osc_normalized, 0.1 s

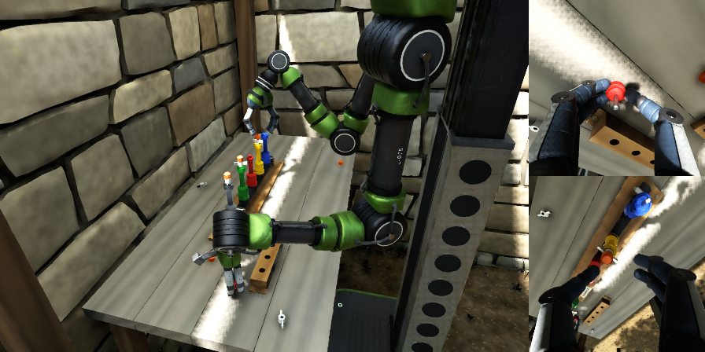R 480 -181 1026, 1 0 -100, -76 -65 0, 48, tips 0 -33 145, 12 32 146, -12 32 146. L 413 335 817, 0 0 -100, 57 -82 0, 21, tips 0 20 146, 12 -18 147, -12 -18 147. Base. Camera 133 889 1476, 27 -83 -50, -96 -28 -5

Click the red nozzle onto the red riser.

[-0.108, -0.042, -0.056, -0.001, -0.003, 0.031, 0.24, 0.000, 0.000, 0.000, 0.000, 0.000, 0.000, 0.000, 0.000, 0.000, 0.004, -0.004, 0.037, 0.000, 0.000, 0.000, 0.95, 0.000, -0.068, -0.051, 0.000, 0.060, -0.032, 0.000, 0.060, -0.032, 0.000, 0.000, 0.000]
